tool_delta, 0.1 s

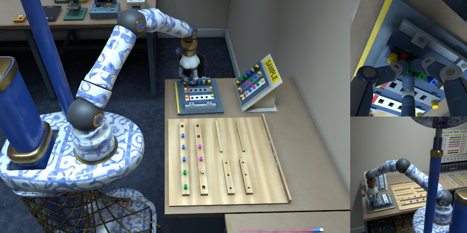R 64 895 1128, 4 100 -2, 99 -4 9, 7, tips 0 -9 146, 11 6 146, -12 6 146. Base. Camera 962, -1 71 70, 100 1 0

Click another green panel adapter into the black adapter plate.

R500499508500500500493t499511494i483492490m519492489 B500500500
